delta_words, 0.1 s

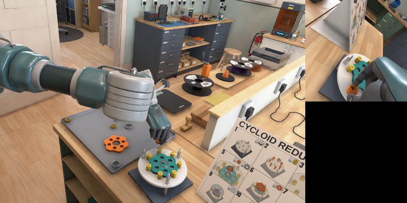R 85 540 646, 0 100 0, 64 0 -77, 6, tips 15 32 124, 15 63 126, 7 44 63, -10 42 56, -22 42 51. Base. Camera 659, 6 51 86, 99 -12 0

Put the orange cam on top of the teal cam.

R right 6 up 5 near 33 cw 23 close 6t501516495i503484495m500500500r499501499l501499501
